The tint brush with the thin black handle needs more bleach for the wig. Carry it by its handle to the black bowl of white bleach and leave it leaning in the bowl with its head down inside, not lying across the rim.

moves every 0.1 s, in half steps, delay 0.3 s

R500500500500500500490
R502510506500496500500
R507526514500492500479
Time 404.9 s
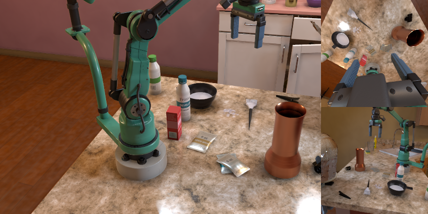C533 R549596471500600500554500416076

R511548523498484502500
R518568535496476502487
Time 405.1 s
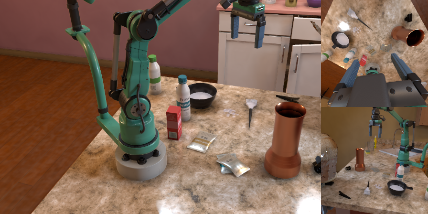C533 R549596471500600500554500416076

R522582543496470502500
R522588545498468502490
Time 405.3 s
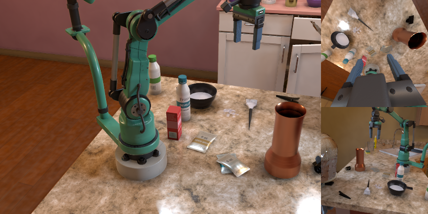C533 R550600473500600500557500418055

R522590545498468502500
R522592545498468502500
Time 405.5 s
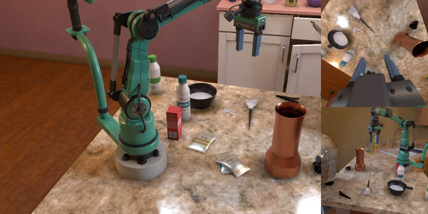C533 R552608477499600498565499424044

R522590541498470502500
R522594541496468502500
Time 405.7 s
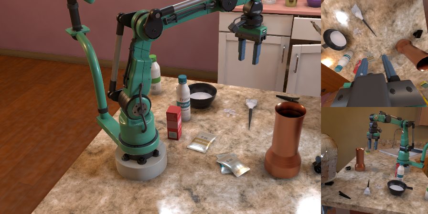C533 R554617481499600497574499432034

R520592539496468502500
R520592539498468502500
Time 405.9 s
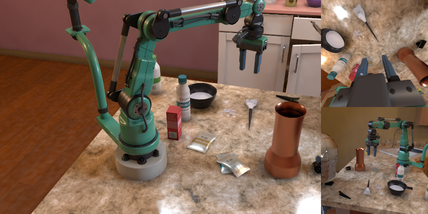C533 R557627486498600496581499441034

R518592535498470502500
R516584531498472502500
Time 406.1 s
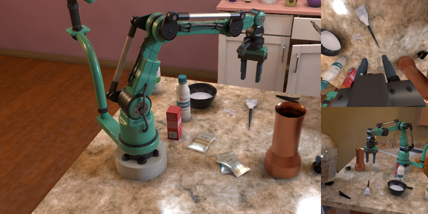C533 R559637490498600494587499451034

R511564521498480502500
R507540514498488500500
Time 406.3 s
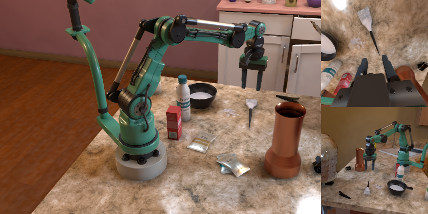C533 R561647494498600493592500461034

R504520508500494500500
hold
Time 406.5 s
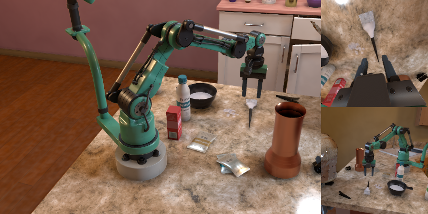C533 R563655497497600492596500471034

hold
hold
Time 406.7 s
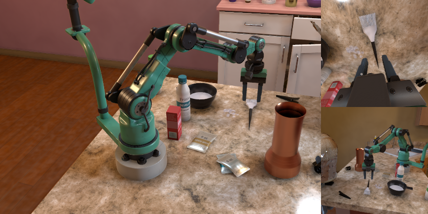C533 R563659498498600491597500474034

hold
R500512500
R500528500
R500546500
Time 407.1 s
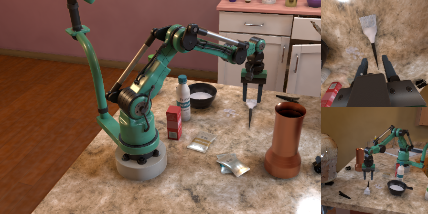C533 R563659499498600492597500474034

R500556500500502500495
R500546500
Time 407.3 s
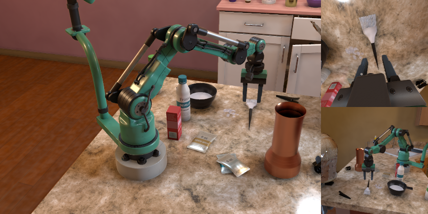C533 R563660499498600492597500474034

R500528500
R500512500500500500495
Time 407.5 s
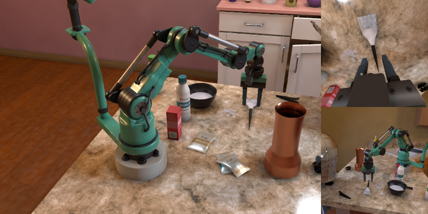C533 R563664499498600492597500474034

hold
R500500500500500500496
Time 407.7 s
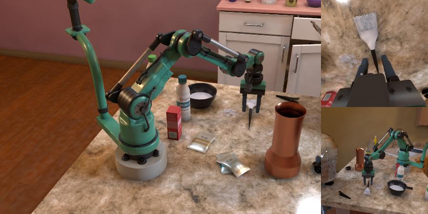C533 R563670499498600492596500473029

R500500500
R500500500500500500495
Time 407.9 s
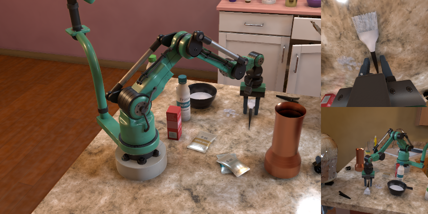C533 R563671499498600492596500473024

hold
R500500500500500500495
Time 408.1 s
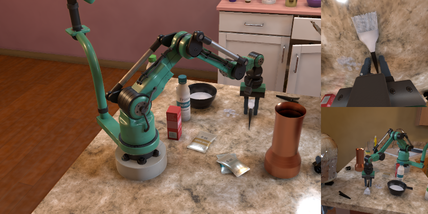C533 R563672499498600492596500473020

hold
R500500500500500500497
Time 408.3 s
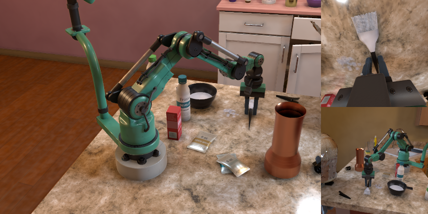C533 R563672499498600492596500473015

hold
hold
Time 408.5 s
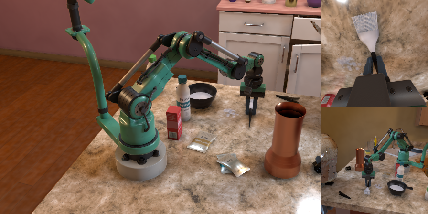C533 R563672499498600492596500473010

hold
R500500500500500500497
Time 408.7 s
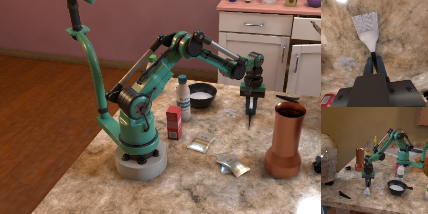C533 R563672499498600492596500473009

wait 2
R498486500498498500500
R494468500496494498500
R490450501490486499500
R486440501482478499500
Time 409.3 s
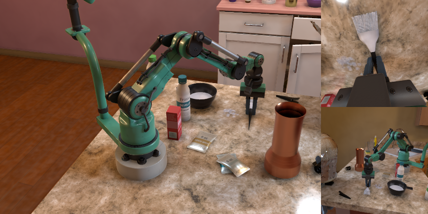C533 R563671499498600492596500473009

R480434503478472499500
R472438505478472499500
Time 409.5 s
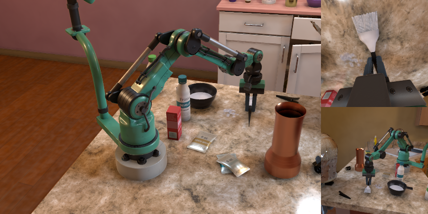C533 R563667499498599490597499476009

R462444508478470499500
R453450513478470497500
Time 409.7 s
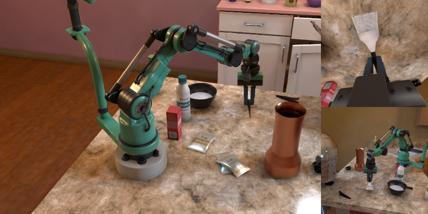C533 R561660499500598482599497485009

R445460515478472497500
R441472515478472499500
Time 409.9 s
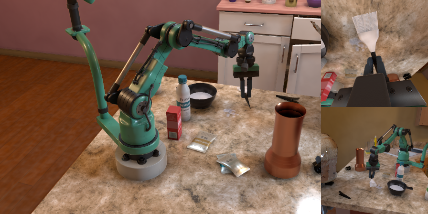C533 R558654500503597474600496496009

R439480517478472499500
R439484519478472499500
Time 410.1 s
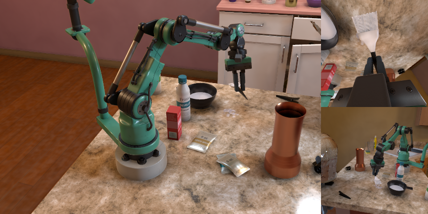C533 R552649501507594467600495507009

R437490519478472499500
R439496517480472499500
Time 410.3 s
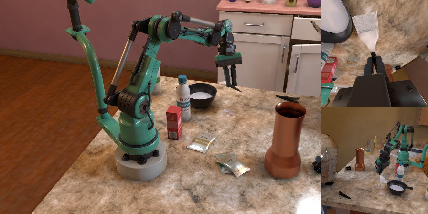C533 R546646503511591461598496518009

R451502515484480499500
R466504510488486499500
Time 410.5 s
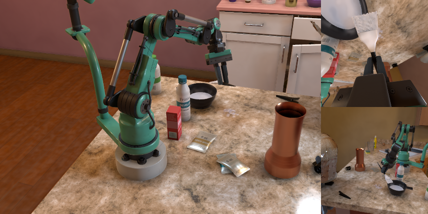C533 R539645505516588455596497528009

R484504505
hold
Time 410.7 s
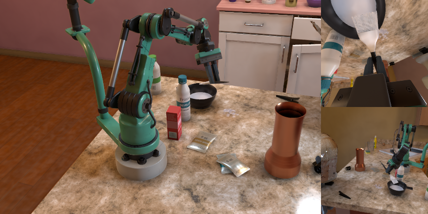C533 R533644506521584451593499538009

hold
hold
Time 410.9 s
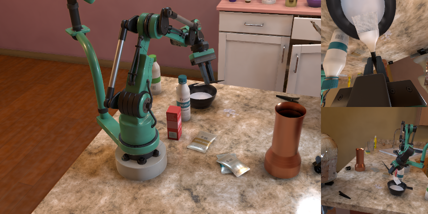C533 R530645507524582448591500541009

R498508502
R498520504
R496538508
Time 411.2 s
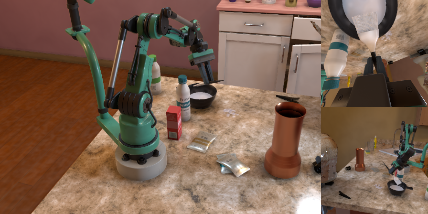C533 R530645507524582448591500541009

R497550510
R496550508
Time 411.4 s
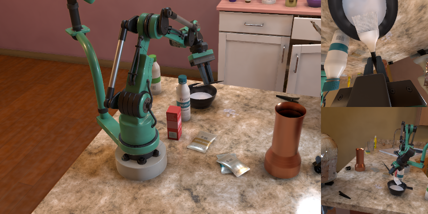C533 R530646508524582448591500541009

R496542506
R498530504
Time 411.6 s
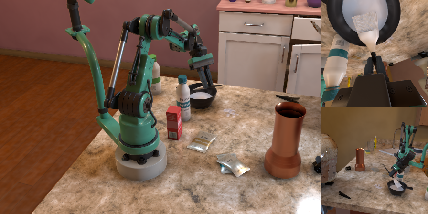C533 R530651509524582448591500541009

R500518502
R500508500
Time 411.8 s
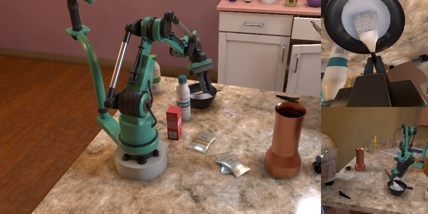C533 R529656509524582448591500541009

hold
hold
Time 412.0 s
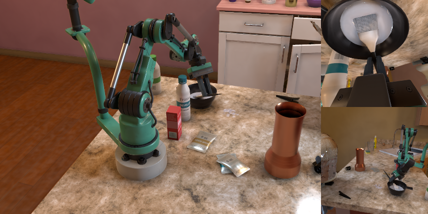C533 R529659510524582448591500541009

R500500500500498500512
hold
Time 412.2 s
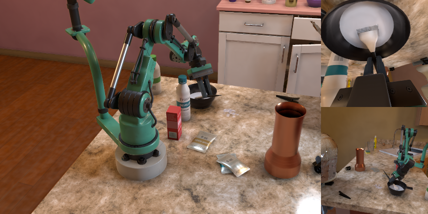C533 R529659510524582448591500541009

hold
hold
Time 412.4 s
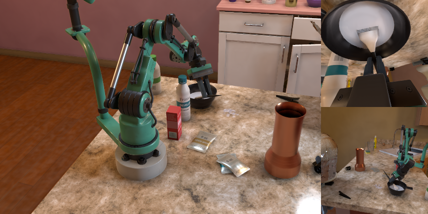C533 R529659510524582448591500541009

hold
hold
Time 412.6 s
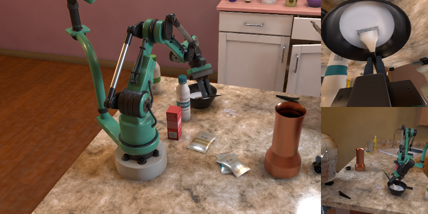C533 R529659510524582449591500542011

R500498500
R498488502
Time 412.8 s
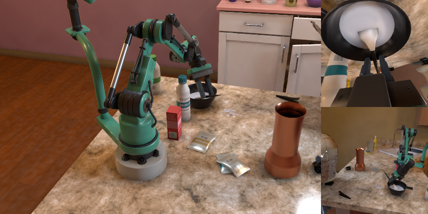C533 R529659510524582449591500542021

R496474506500500500518
R496450508
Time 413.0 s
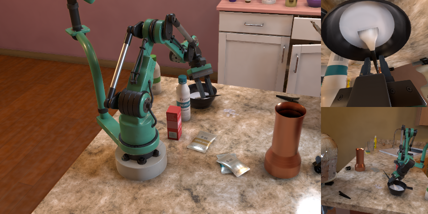C533 R529659510524582449591500542021

R496428508500500500537
R496418506
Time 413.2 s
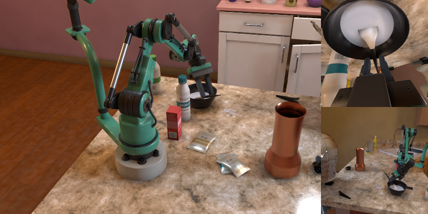C533 R529658510524582449591500542021

R498416506500500500536
R498434504
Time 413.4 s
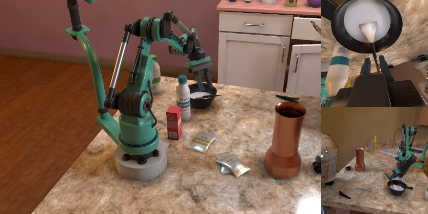C533 R528652511524582449591500542029

R500458500
R500480500
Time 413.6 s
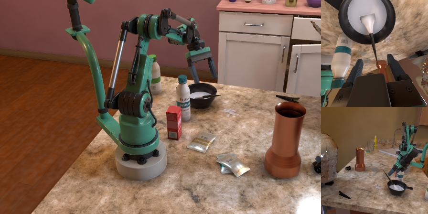C533 R528643512524582449591500542068

hold
R500500500
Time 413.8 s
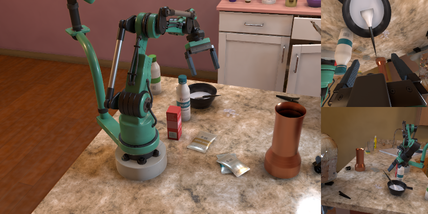C533 R528636512524582449591500542076

hold
hold
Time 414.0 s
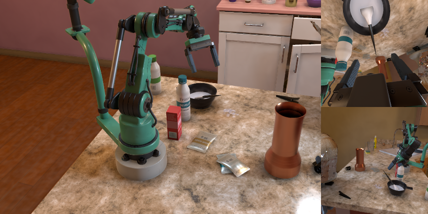C533 R528635512524582449591500542076

hold
hold
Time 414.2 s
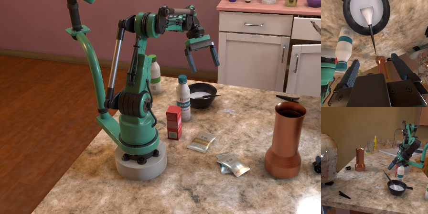C533 R528635512524582449591500542076

hold
hold
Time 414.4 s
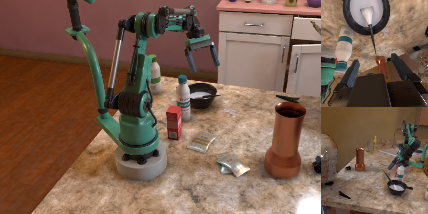C533 R528635512524582449591500542076

hold
hold
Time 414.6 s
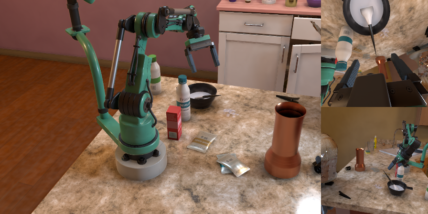C533 R528635512524582449591500542076

hold
hold
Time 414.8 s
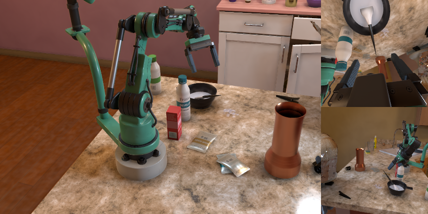C533 R528635512524582449591500542076

hold
hold
